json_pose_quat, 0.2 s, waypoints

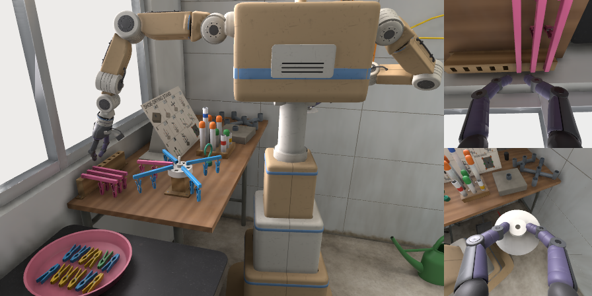R 339 -118 234, 49 58 -65, 76 -64 0, 27, tips 0 -22 146, 0 21 147. L -33 742 133, 8 35 -93, -98 20 -1, 19, tips 0 18 145, 0 -18 146. Base. Camera -1175 173 648, 92 7 -38, 7 -100 -1
{"right": {"position": [0.339, -0.118, 0.234], "rotation": [0.178, -0.823, -0.382, -0.380], "gripper": 0.027, "thumb": [0.000, -0.022, 0.146], "index": [0.000, 0.021, 0.147]}, "left": {"position": [-0.033, 0.742, 0.133], "rotation": [0.142, -0.621, 0.763, 0.111], "gripper": 0.019, "thumb": [0.000, 0.018, 0.145], "index": [0.000, -0.018, 0.146]}, "base": [0.000, 0.000, 0.000]}

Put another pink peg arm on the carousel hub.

{"right": {"position": [0.338, -0.119, 0.234], "rotation": [0.178, -0.821, -0.384, -0.384], "gripper": 0.011, "thumb": [0.000, -0.015, 0.144], "index": [0.000, 0.010, 0.143]}, "left": {"position": [-0.034, 0.741, 0.127], "rotation": [0.142, -0.621, 0.763, 0.112], "index": [0.000, -0.017, 0.146]}}
